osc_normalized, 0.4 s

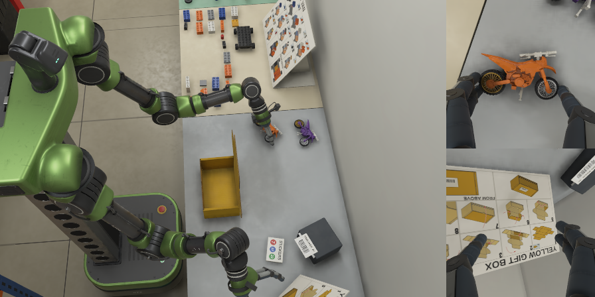R 579 -485 1037, 61 -26 -75, 57 80 20, 114, tips 0 -66 146, 12 65 147, -12 65 147. L 666 229 825, 13 5 -99, 37 -93 0, 123, tips 0 70 145, 12 -72 146, -12 -69 147. Base. Camera 462 -739 2419, 1 49 -87, 100 -7 -3

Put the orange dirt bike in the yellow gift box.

[0.000, 0.000, 0.000, 0.000, 0.000, 0.000, -0.81, 0.000, 0.000, 0.000, 0.000, 0.000, 0.000, 0.000, 0.000, 0.000, -0.261, 0.096, 0.281, -0.029, -0.050, -0.073, -0.72, 0.000, 0.000, 0.000, 0.000, 0.000, 0.000, 0.000, 0.000, 0.000, 0.000, 0.000, 0.000]
